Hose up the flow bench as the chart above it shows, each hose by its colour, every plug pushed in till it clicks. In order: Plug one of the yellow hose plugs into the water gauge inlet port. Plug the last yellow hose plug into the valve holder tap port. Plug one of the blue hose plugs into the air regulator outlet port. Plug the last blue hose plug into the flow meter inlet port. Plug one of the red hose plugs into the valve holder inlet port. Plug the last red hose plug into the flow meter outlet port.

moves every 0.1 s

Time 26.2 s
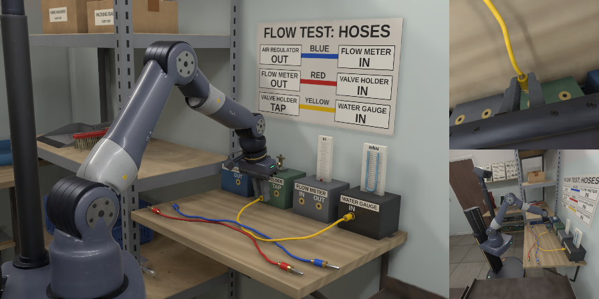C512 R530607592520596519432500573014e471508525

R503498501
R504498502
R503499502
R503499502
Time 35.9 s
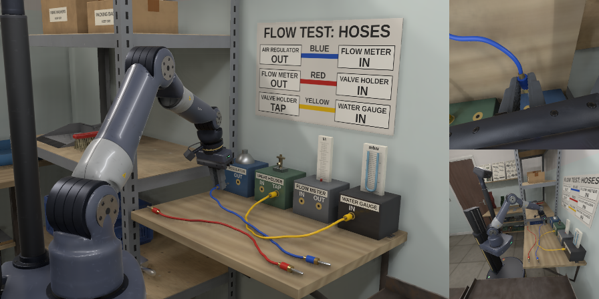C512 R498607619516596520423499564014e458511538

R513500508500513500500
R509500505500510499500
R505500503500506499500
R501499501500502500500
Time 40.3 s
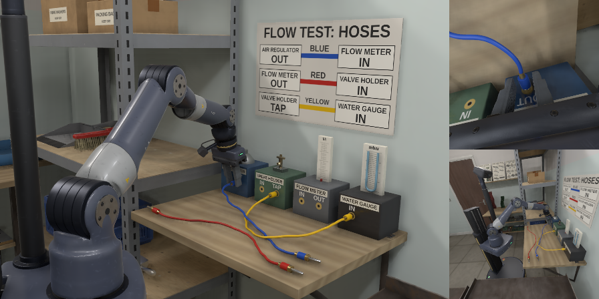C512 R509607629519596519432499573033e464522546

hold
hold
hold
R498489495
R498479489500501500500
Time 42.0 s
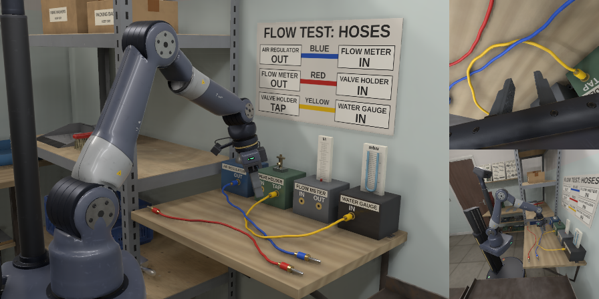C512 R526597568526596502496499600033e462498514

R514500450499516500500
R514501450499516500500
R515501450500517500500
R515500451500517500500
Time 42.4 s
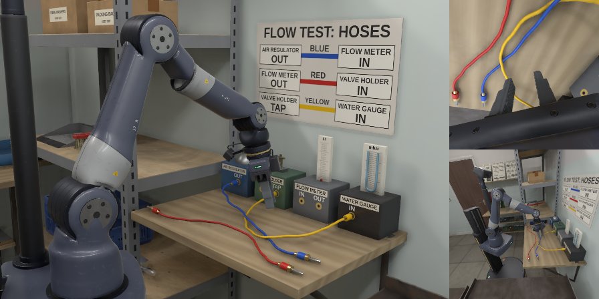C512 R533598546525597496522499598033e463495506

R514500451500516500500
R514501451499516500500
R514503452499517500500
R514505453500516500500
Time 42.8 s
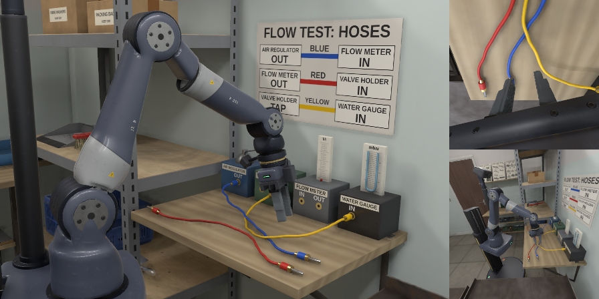C512 R539599525523597489545499589033e465494499

R513512459500515500500
R512518467499513500500
R509518480499510500500
R505515490500507499500
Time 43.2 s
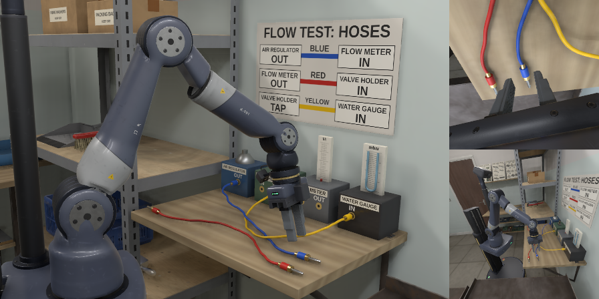C512 R544606513520597485561499580033e471496497

R501509496
R500502499500501500500
hold
hold
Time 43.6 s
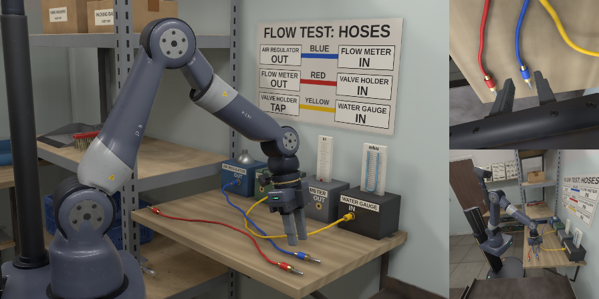C512 R545608513520597485562499578033e473497497

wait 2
R501505498
R503510497
R504515496
R505517496500501499500
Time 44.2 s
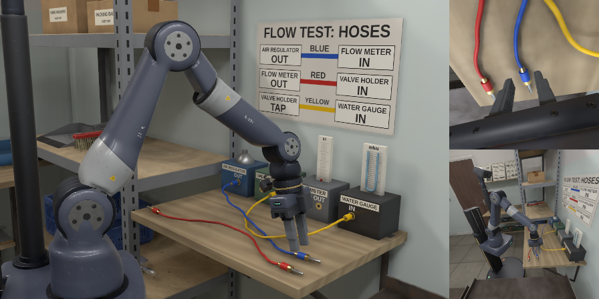C512 R546612512520597485562499578033e476499497

R503514497
R502509498
R500504499
R500501499
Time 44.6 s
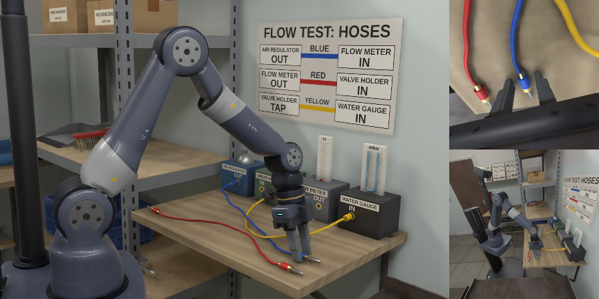C512 R547617511521597485563499578033e479501498

hold
hold
R499499500500500500466
hold
hold
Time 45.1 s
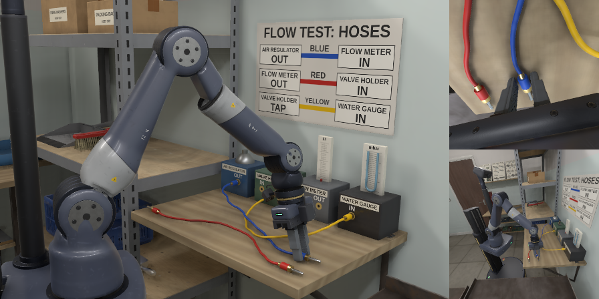C512 R547617511521597485563499578018e479501498

hold
R500500499
hold
R500498499500499500500
R500489499500498500500
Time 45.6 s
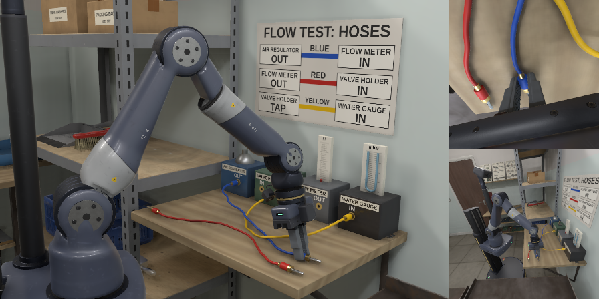C512 R547616511521597485562499578014e479501498

R500478499500497500500
R500467500500491500500
R500460501500485500500
R500457504500482500500
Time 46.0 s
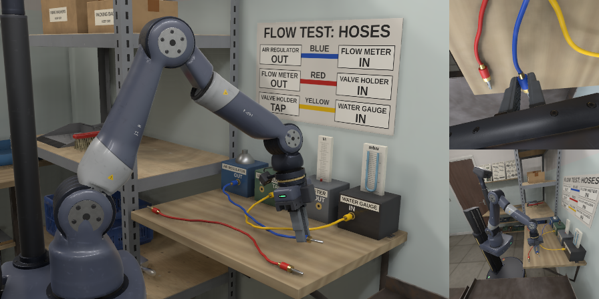C512 R547603511523596488551499586014e471496495

R499459509500482500500
R499464520500482500500
R499472530500482500500
R499483538500482500500
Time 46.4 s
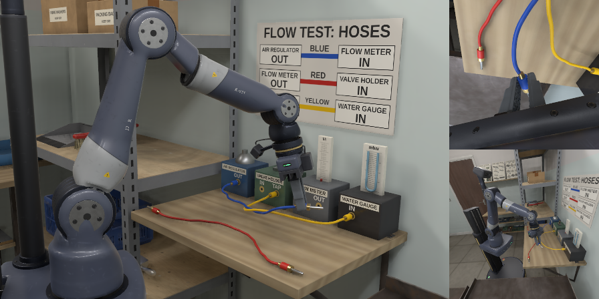C512 R547588520526596494525499597014e463492494

R498491542500482500500
R498495543500482500500
R498496543500483500500
R498497544501483500500
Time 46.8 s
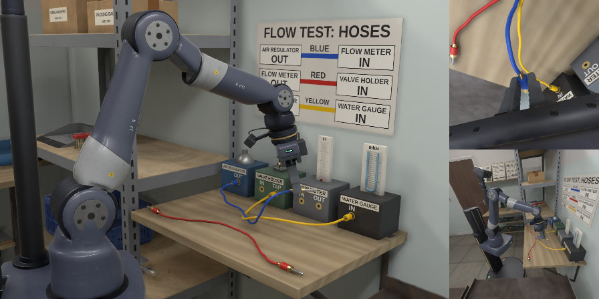C512 R546585539527596500498500600014e464494500

R498497544501482500500
R497497543500482500500
R497499543500482500500
R499507541501482500500
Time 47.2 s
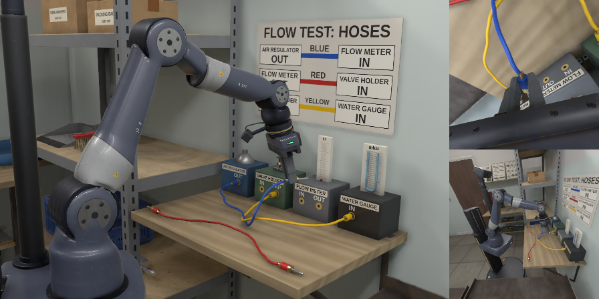C512 R545584559526596507471501596014e467497507

R500516537501482500500
R501526529501482500500
R502534519501483500500
R503537510501484500500
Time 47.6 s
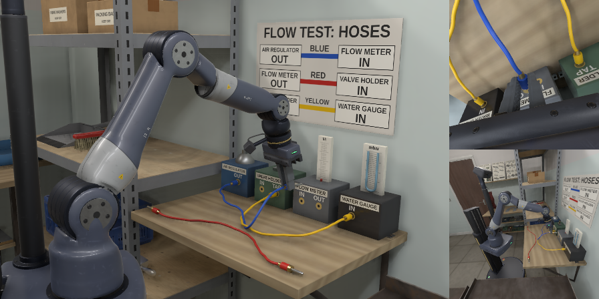C512 R546595572523596514446500584014e473503515

R502534505500486500500
R501525502500489500500
R501516501501493500500
R500507500501497500500
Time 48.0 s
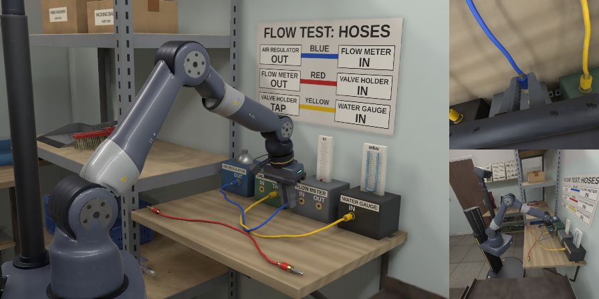C512 R547607574520596518433500574014e478508518

hold
hold
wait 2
R500499499
R501499501
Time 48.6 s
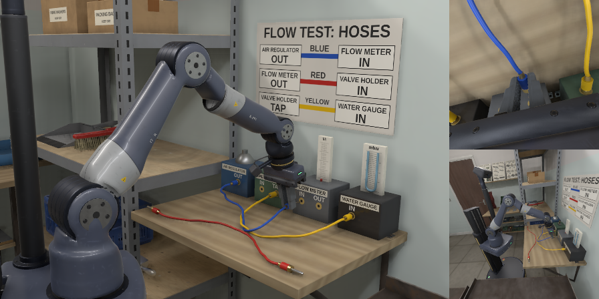C512 R547607574520596518432500573014e479508518

R502498502501499500500
R502498503
R503499503
R503499503
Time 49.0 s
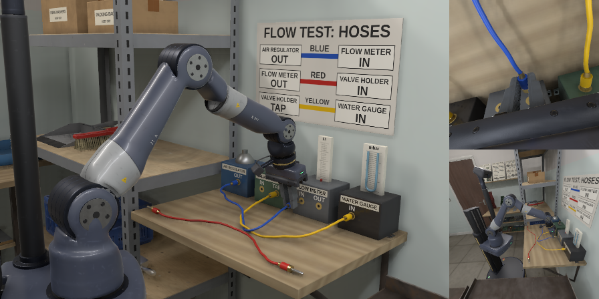C512 R548607576519596519431499573014e479509518

R504499503
R504499503
R503499503
R503499503
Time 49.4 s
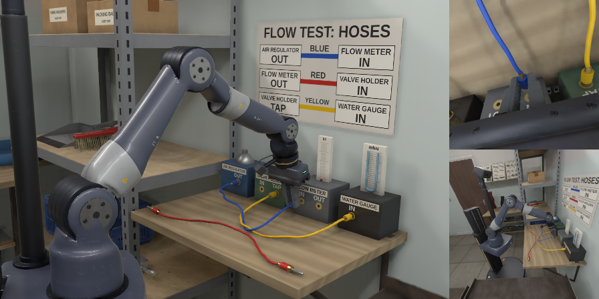C512 R550607578519596519431499573014e481511519

R504499503
R504499504
R505499505
R505499504
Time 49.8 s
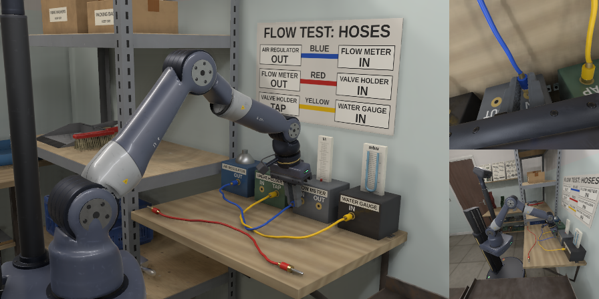C512 R552607579519596519431500573014e482512520

R505499504
R506499505
R507499506
R508499508
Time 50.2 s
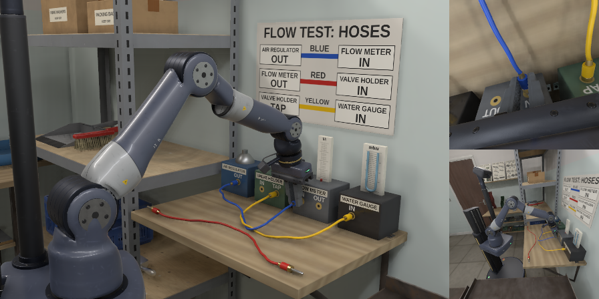C512 R553607580518597518431499573014e483513521

R509500509
R507499507
R506499506
R505499504
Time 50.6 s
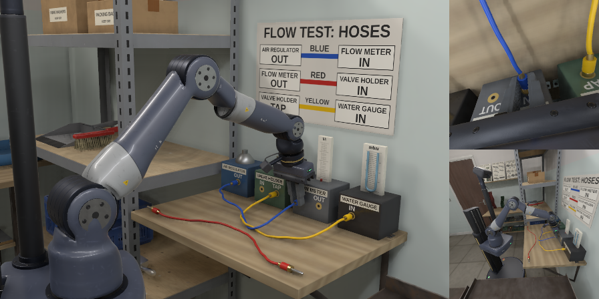C512 R554607581518597518432499573014e484515522

R503499502
R501499501
R499499499501500498500
hold
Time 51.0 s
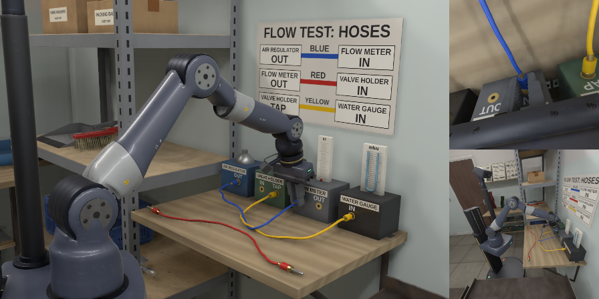C512 R554607581520596518432500573014e483514522

R499499499
hold
hold
hold
hold
R498499499
hold
hold
R499499499
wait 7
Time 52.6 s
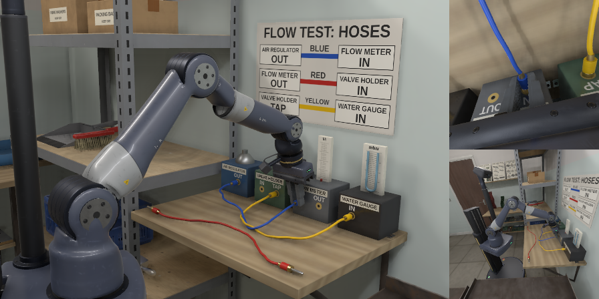C512 R554607581520596519432500573014e483514522

R499499499500500500520
hold
hold
hold
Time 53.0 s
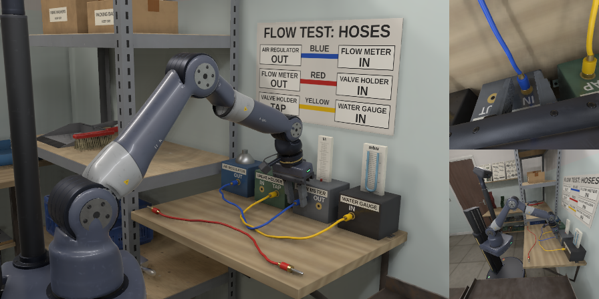C512 R554607581520596518432500573034e483514522

hold
hold
R495489497
R489479495500498500500
R478475495500492500500
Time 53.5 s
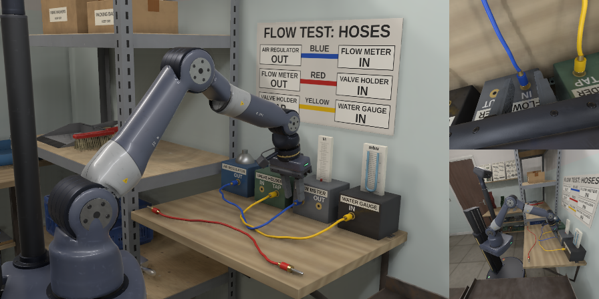C512 R550602580519596519430500571034e481511520

R469477496500486500500
R462484499501483500500
R459492500500482500500
R458497501500482500500
